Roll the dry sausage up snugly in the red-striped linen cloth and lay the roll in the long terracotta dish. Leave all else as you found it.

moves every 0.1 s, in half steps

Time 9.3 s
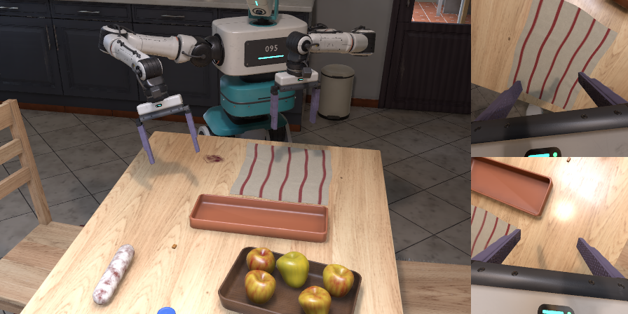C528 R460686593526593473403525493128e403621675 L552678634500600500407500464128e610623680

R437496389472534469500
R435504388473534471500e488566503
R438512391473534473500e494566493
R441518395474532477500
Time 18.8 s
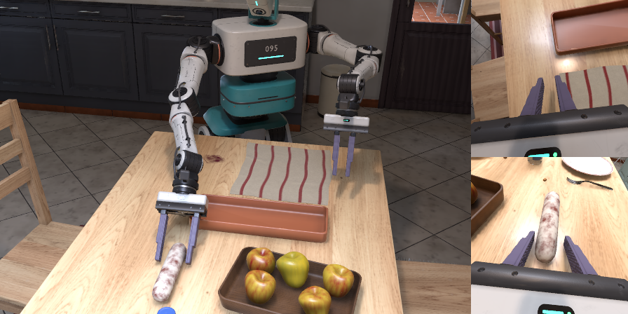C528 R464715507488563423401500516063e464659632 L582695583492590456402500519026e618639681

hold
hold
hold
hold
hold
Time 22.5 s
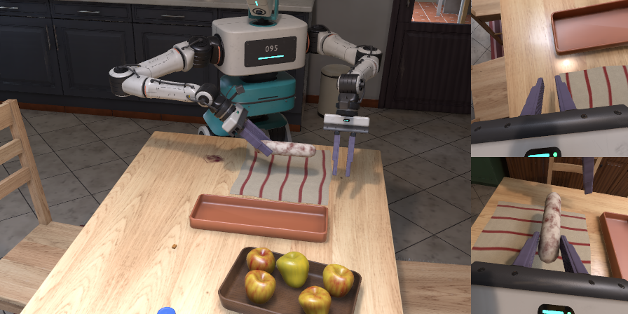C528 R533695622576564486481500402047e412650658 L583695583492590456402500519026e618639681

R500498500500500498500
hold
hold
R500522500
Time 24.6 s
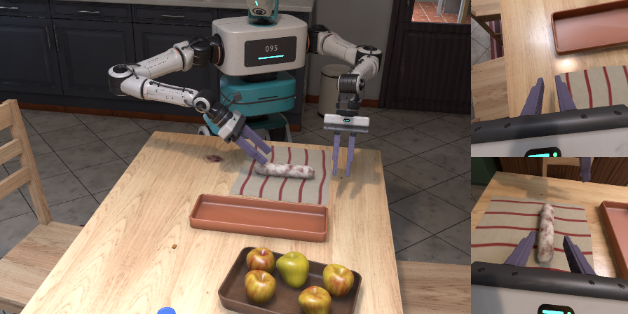C528 R530699620574565481473503404064e411650660 L583695583492589456402500519026e618639681

R479478478512530507494
R482494475514534509500
R482502475514534509497
R482506475512534509500 L494504499
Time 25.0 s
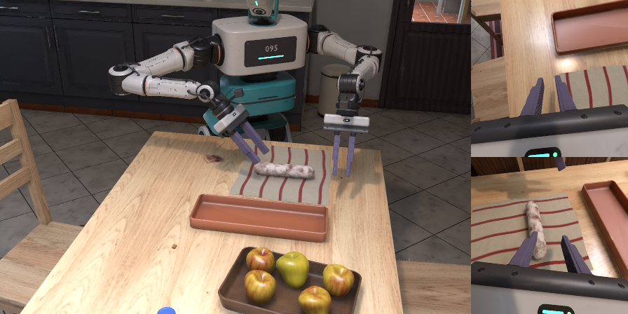C528 R525699615562573471449509414054e412649658 L582695583492590456402500519026e618639681

R480508476512534509496 L487508499
R480508478514534509500 L484512500
R480508478514536509497 L480514501
R480508478512534509500 L473518500
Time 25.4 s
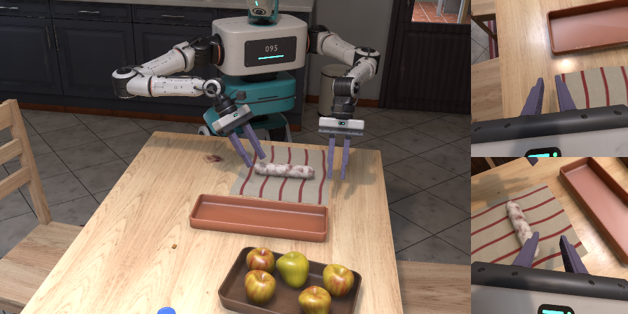C528 R521700611550579465430513429047e416650654 L579698582492590456402500519026e616640680

R480508478512534509496 L471520499
R481508480514534509500e523500476 L469522497
R481508482514534509497e525498476 L469524497
R479506482512534509500e529498475 L474526496
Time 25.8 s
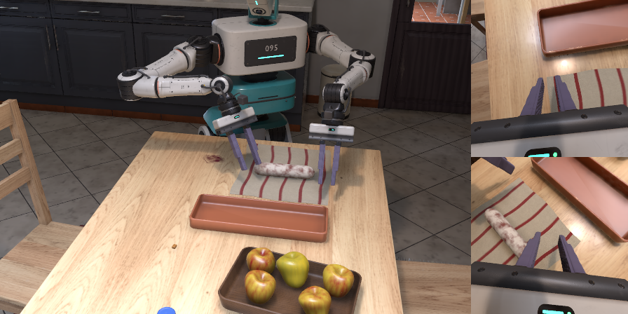C528 R517702605533587462412514454040e421650649 L572703582492590456402500519026e612642679

R479508480512534509496 L480526494
R479508480514534509500 L486524493
R479508482514534509497 L490524494
R481510482512534509500 L495522495
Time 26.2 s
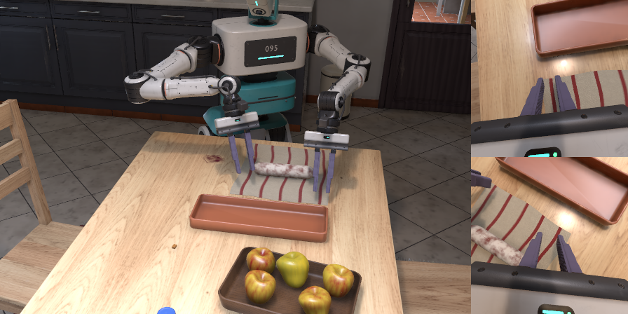C528 R512704601517592465403511480033e428651644 L569709581492590456402500519026e608645677

R481512482513534511496 L497518495
R479514480513534511500 L496518493
R481516480512532509497 L498518492
R481520480512530507500 L499518494
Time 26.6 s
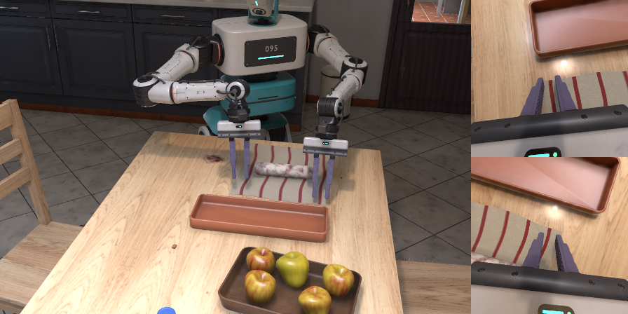C528 R508707597502596472400504506026e435651639 L568713579492590456402500519026e605648677

R483526481510528508500 L499516494
R488534482507520504500 L499516494
R494538483502508501500 L499516494
R494540485500502500500 L499516496
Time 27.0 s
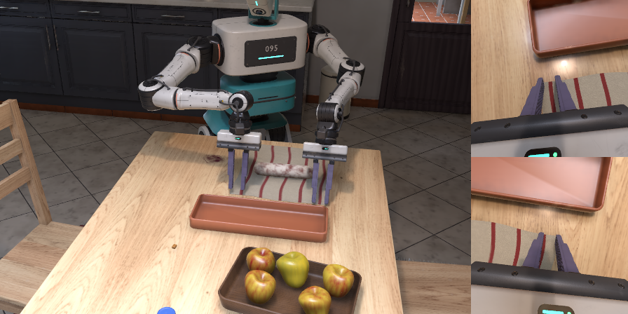C528 R505715593496597477402500518026e439654638 L568716578492589456402500519026e603650676

R497538488e504504499 L499512496
R500522492500500500500e502500500 L500514498
R499512496
hold
hold
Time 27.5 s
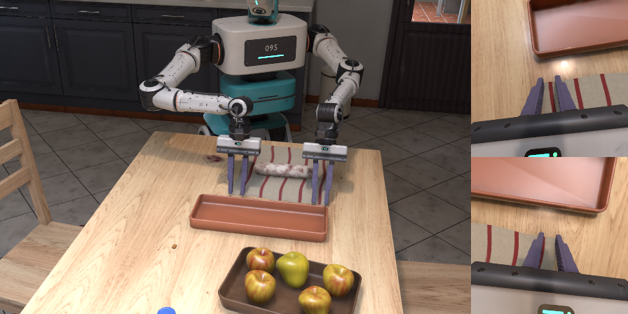C528 R505717592496597477402500519026e440654638 L568716578492589456402500519026e602650676

R503508497500500500493 L496510499502500500493
R507506496 L492506500
R511506495 L488506501500500500493
R512506497 L488506503500500500493
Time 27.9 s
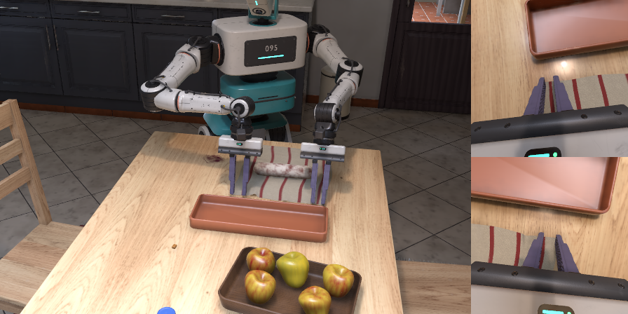C528 R507717591496597477402500519021e441654637 L566716578492589456402500519016e602650676

R510506498 L492506502502500500493
R506506499500500500493 L492506502502500500494
R504506499 L496506501500500500496
R502504501500500500495 L499504502500500500497
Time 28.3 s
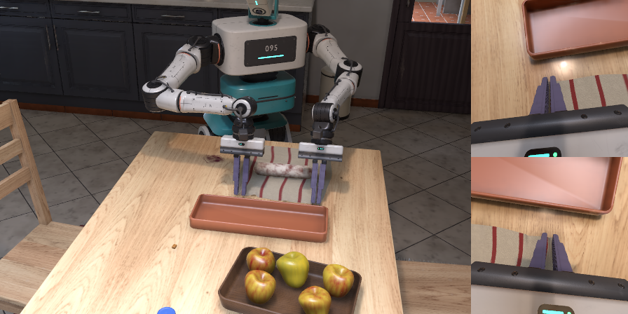C528 R508717591496597477402500519005e442655637 L565716578492589456402500519003e601650676

R502492508 L502492508502500500497
R503478514502500500497 L504480516
R504468516 L504468516
R504472516 L504470516e524480505
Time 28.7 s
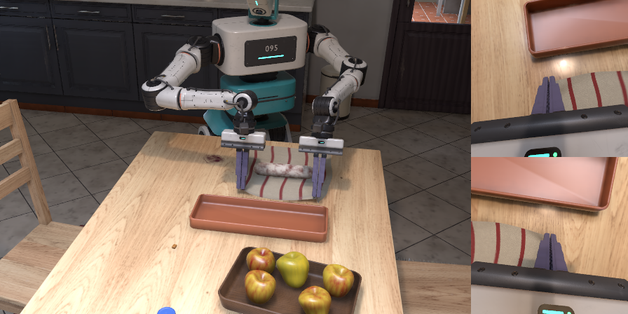C528 R509713594496597477402500519002e442653637 L566711581492589456402500519002e605648677

R500484508 L502484510e515482503
R500494502
hold
hold
hold
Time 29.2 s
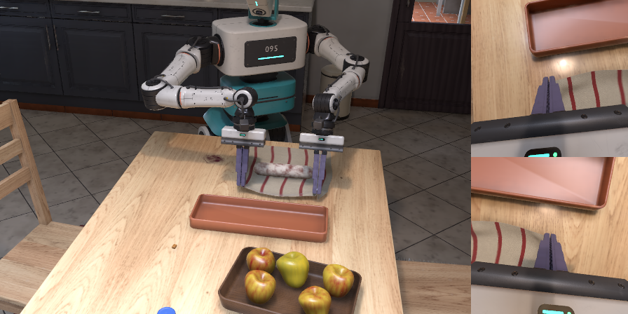C528 R509711594496597477402500519002e442653636 L566710582492590456402500519002e607646677

R504488516 L504486516
R508474533 L508470535
R511462549 L514460552
R511462557 L515462562
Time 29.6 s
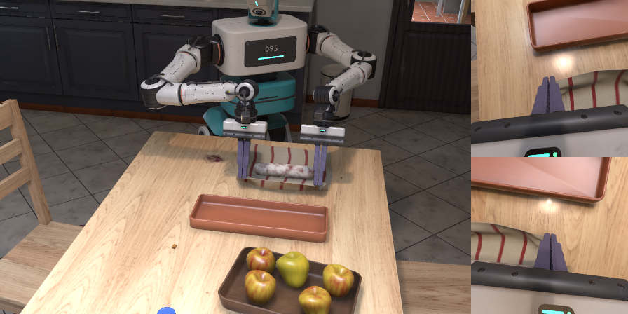C528 R510706601496597477402501519002e442652636 L567705588492589456402500519002e615643680

R514466560e503486497 L515468566
R515474564500500502500e507484494 L516478570
R516484568e511488493 L517486574
R514492569e509482494 L517494574
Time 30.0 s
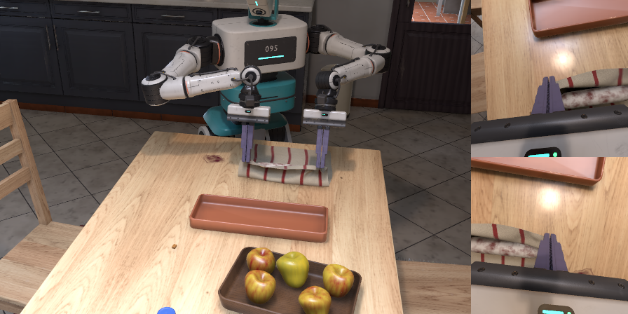C528 R513700615495597476402500519002e443649635 L571699604492589455402500519002e628639687

R513500567e509478494 L515500573
R513510565e509482494 L514512571
R514524558e515494494 L513524565
R511534549e513506495 L511534557
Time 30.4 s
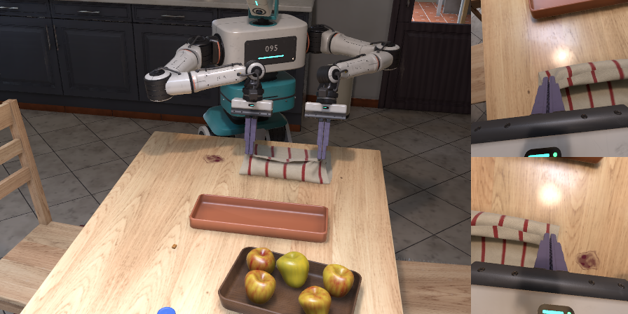C528 R516701628495597477402500519002e446645634 L573700617492589456402500519002e638639695

R508544535 L508542543
R506546525 L507548529
R505544519 L505546521
R502538516500498498522 L506542515500500500522
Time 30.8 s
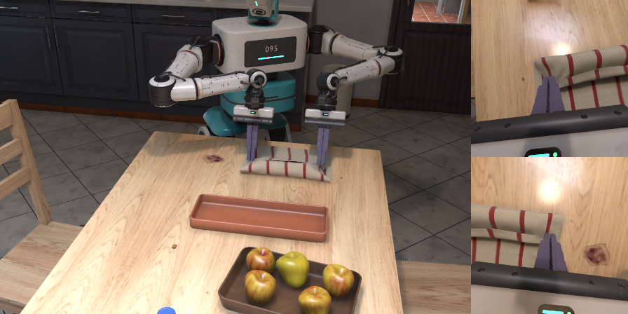C528 R518712636495597477402500519002e448650634 L575711626492589456402500519002e642645700

R492524510 L510526508
R482508504500500500500 L516508500
R484500502 L516498496
R492494502 L508494498
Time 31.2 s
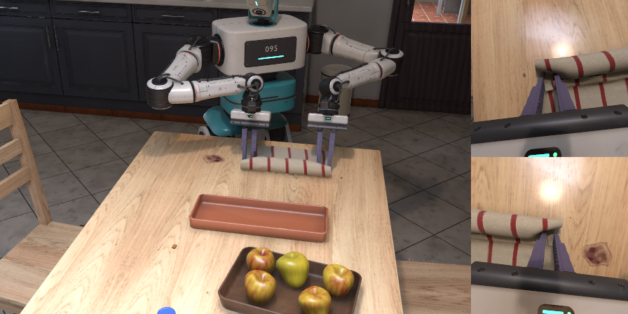C528 R515715637496597477402500519025e445651635 L578714627492589456402500519024e643646702

R497476505 L505476503
R499456506500500500507 L506452507e508468506
R507434504496500501500e512452489 L515428505
R518424496490500502525e533426484 L529418501
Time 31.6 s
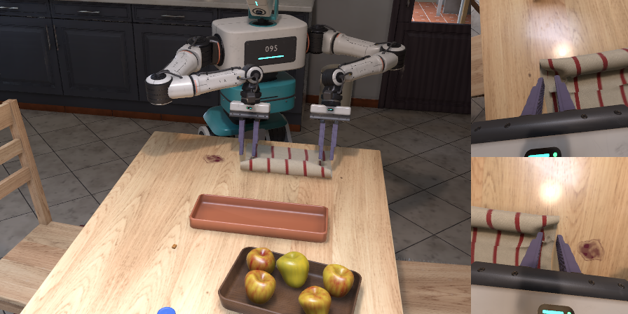C528 R515706638496597476402501519031e446646634 L580704628492589456402500519024e645641703

R541448474481500505500e559424482 L555430489
R562482449473500506530e586446482 L578448476
R575498435469500507500e599470485 L589462469
R577502433468500505525e599468493 L585464468
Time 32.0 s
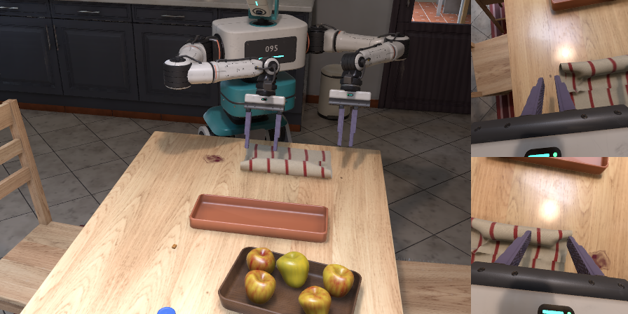C528 R527699629491590458402499519082e463633630 L595691624492589456402500519024e650635710

R570510432474500504500e580480498 L568474476
R562514432482500502508e560498500 L549480482
R546516442490500500500e539506501 L526490490
R531514458
